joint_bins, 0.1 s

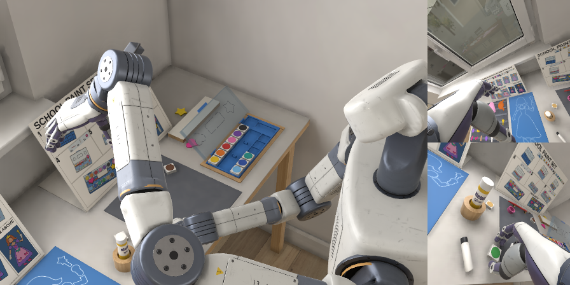R joints 19 13 -40 101 -15 -100 76, 512 -136 21, 0 0 -100, 75 -66 0, 42, tips 15 18 124, 24 76 126, 6 76 126, -10 40 66, -21 40 59. L joints 109 9 -73 70 69 -97 57, 625 -10 518, 0 0 -100, -100 0 0, 96, tips 15 12 123, 21 -106 124, 4 -106 125, -13 -107 122, -28 -104 102. Torso joints 659. Base. Camera 204 746 1310, 16 -70 -69, -98 -21 -1

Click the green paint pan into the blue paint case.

128 128 128 128 128 129 128 113 128 128 128 128 128 128 128 128 128 128 128 128 128 128 128 128 128 128 128 128 128 128 255 128 128 128 128 128 128 128 128 128 128 128 128 128 128 128 128 128 128 128
